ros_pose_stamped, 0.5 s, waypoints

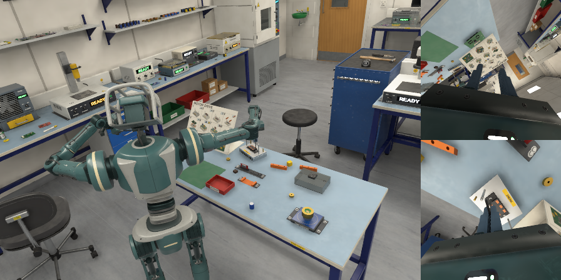R 352 -683 907, 0 0 -100, 25 97 0, 3. L 501 54 1140, 49 -68 -55, 76 3 65, 36. Base. Camera -1157 7 1883, 84 -22 -50, -32 -94 -12
right_pose: {position: {x: 0.3520, y: -0.6833, z: 0.9068}, orientation: {x: -0.124, y: -0.992, z: 0.000, w: 0.000}}
right_gripper: {position: 0.0032}
left_pose: {position: {x: 0.5014, y: 0.0543, z: 1.1399}, orientation: {x: 0.697, y: 0.537, z: -0.015, w: 0.475}}
left_gripper: {position: 0.0357}
base: {forward: 0.0000, left: 0.0000, turn_left: 0.000}

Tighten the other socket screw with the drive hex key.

right_pose: {position: {x: 0.3519, y: -0.6835, z: 0.9069}, orientation: {x: 0.399, y: -0.917, z: 0.000, w: 0.000}}
right_gripper: {position: 0.0004}
left_pose: {position: {x: 0.5015, y: 0.0542, z: 1.1397}, orientation: {x: 0.697, y: 0.537, z: -0.016, w: 0.475}}
